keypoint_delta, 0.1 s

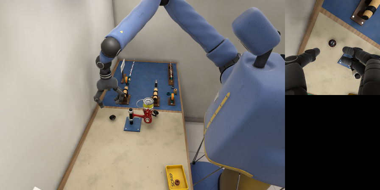R -184 656 767, 1 100 0, 94 -1 34, 62, tips 0 -49 176, 15 36 164, -15 36 164. Camera 781, 0 61 79, 100 0 0

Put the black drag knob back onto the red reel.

R501547500511498504486500496t500512485i500498496m500498496
